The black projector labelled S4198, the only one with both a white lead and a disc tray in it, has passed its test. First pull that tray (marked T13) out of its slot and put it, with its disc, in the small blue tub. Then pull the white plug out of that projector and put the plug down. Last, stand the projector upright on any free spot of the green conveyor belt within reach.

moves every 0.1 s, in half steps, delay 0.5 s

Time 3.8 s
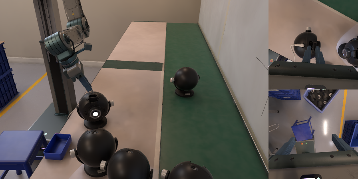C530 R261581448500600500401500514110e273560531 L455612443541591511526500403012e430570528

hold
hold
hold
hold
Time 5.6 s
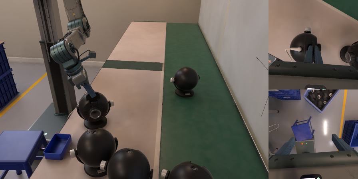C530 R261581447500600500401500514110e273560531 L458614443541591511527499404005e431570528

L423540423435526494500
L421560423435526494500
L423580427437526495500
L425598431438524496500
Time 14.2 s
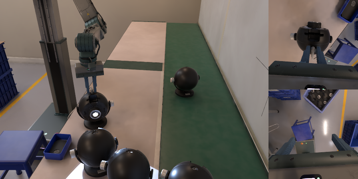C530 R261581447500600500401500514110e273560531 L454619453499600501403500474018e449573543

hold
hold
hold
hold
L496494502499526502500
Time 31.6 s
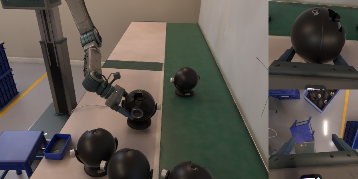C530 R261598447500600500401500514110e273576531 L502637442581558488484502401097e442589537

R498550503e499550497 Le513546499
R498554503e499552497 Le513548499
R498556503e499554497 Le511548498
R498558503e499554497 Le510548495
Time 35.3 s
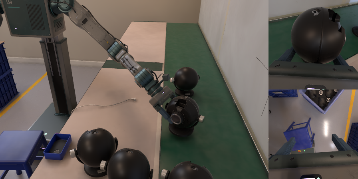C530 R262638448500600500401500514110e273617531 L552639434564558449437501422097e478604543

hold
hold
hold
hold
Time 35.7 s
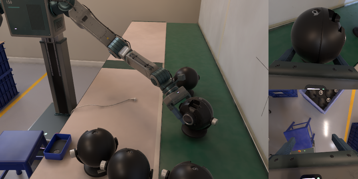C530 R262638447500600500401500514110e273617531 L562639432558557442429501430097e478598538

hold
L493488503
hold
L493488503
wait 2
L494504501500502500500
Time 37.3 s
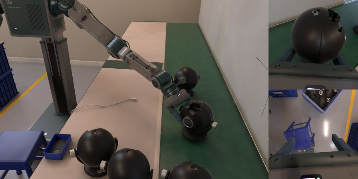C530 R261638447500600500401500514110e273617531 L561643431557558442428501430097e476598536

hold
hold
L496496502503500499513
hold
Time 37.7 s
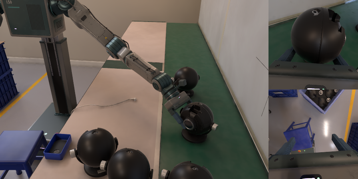C530 R261638448500600500401500514110e273617531 L563645432558557441428501430097e476598536

hold
L496496502500502500500
hold
hold
L491486514
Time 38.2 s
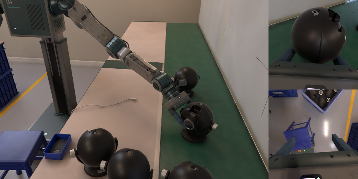C530 R261638448500600500401500514110e273617531 L563646433558557442429501430097e476597535

L476472527
L460456544
L447444557
L440440561
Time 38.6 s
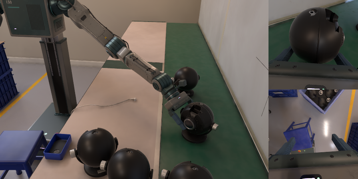C530 R261638448500600500401500514110e273617531 L563646432557558442428501431110e476597535

L435438561
L437442557
L443446552
L454458542
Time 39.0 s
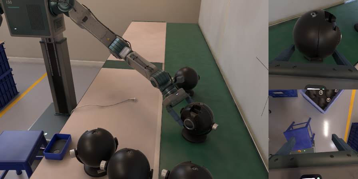C530 R261639447500600500401500514110e273617531 L559641437558557442428502430110e482602548

L471472527
hold
hold
L498496503
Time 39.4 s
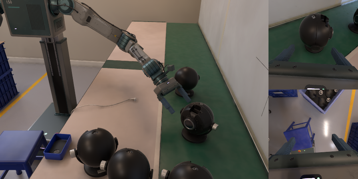C530 R261638448500600500401500514110e273617531 L549632446558557442428502430110e492597566

hold
hold
hold
hold
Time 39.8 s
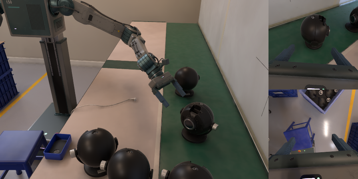C530 R261638448500600500401500514110e273617531 L546629449557557442428501431110e496591570

hold
hold
hold
hold
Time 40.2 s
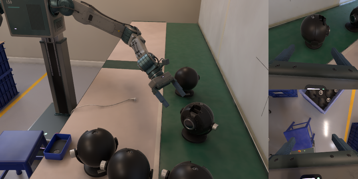C530 R261638448500600500401500514110e273617531 L546629449557557442428501431110e496591570

hold
hold
hold
hold
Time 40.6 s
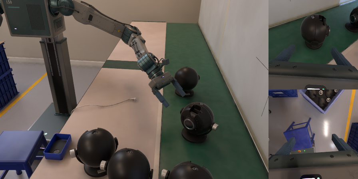C530 R261638448500600500401500514110e273617531 L546629449557558442428501431110e496591570

hold
hold
hold
hold
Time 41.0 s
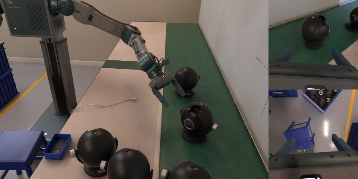C530 R261638448500600500401500514110e273617531 L546629449557557442428501431110e496591570

done
